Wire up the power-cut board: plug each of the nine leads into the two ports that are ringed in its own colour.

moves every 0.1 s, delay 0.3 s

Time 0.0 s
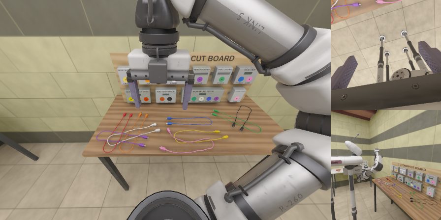C541 R499548304501600500600499495110e572533275

hold
R500498500
R500491500e500491500
R500483500e500482500
R500476500e500476500
R500473500e499475500
R500472500e498475501
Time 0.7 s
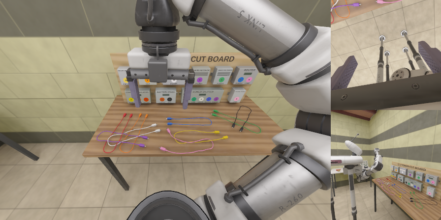C541 R499548304501600500600499495110e572533275

R500476500e499477500
R500479500e500479500
R500481500e501480500
R500484500e502481500
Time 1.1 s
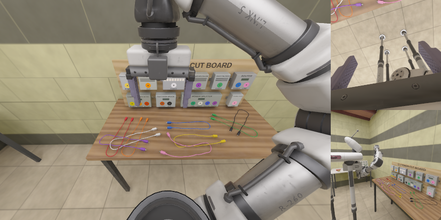C541 R499546304501600500600499495110e571532275

R500491500e502488500
Re501496500
hold
R500500500
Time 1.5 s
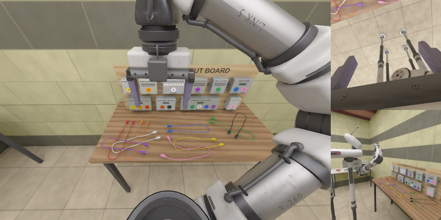C541 R499548304501600500600499495110e572533275

hold
hold
B502497500
B505491500
B509482500
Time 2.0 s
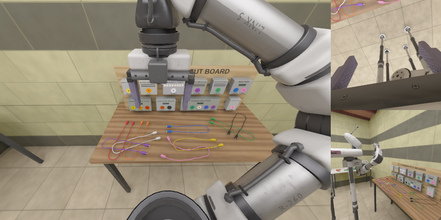C541 R499548304501600500600499495110e572533275

B512474500
B516468500
B518464500
B520461500
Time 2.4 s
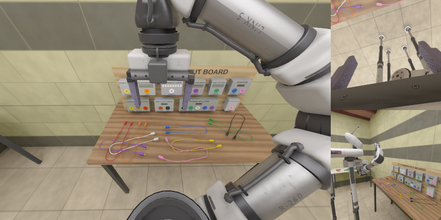C541 R499548304501600500600499495110e572533275

B520460500
B520461500
B519463500
B517467500
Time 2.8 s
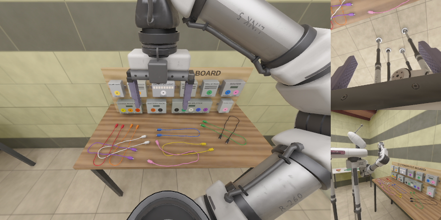C541 R499548304501600500600499495110e572533275

B514472500
B510479500
B506487500
hold
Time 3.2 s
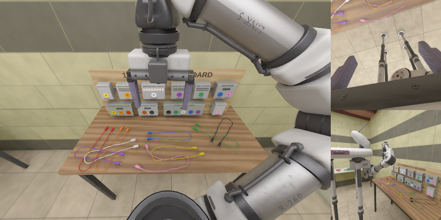C541 R499548304501600500600499495110e572533275

hold
B500500500
hold
R499501499499500501500
